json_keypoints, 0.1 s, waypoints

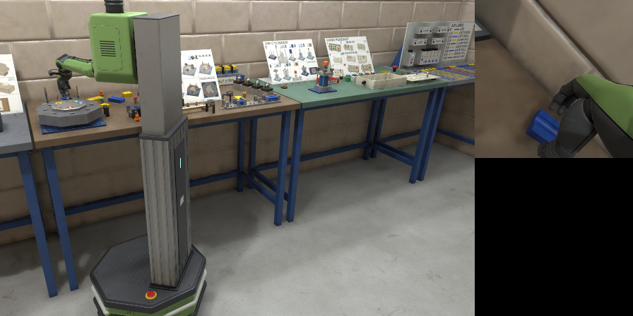R 631 -520 895, -8 -9 -99, 74 -67 0, 54, tips 15 12 124, 24 81 125, 6 82 125, -10 40 66. Base. Camera -611 1378 1472, 14 -90 -41, -99 -16 3
{"arm": {"points": [640.9, -509.2, 1013.7, 603.0, -495.0, 894.7, 658.4, -544.8, 894.4], "thumb": [15.0, 12.0, 124.5], "index": [23.5, 81.2, 125.5], "middle": [5.9, 81.8, 125.2], "ring": [-10.1, 40.3, 65.9]}, "base": [0.0, 0.0, 0.000]}

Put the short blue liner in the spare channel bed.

{"arm": {"points": [640.6, -509.4, 1002.8, 605.0, -496.3, 883.9, 656.1, -542.5, 883.5], "thumb": [14.9, 15.6, 124.4], "index": [23.5, 77.9, 125.5], "middle": [5.9, 78.2, 125.2], "ring": [-9.8, 40.3, 65.3]}, "base": [-0.3, 0.0, 0.000]}
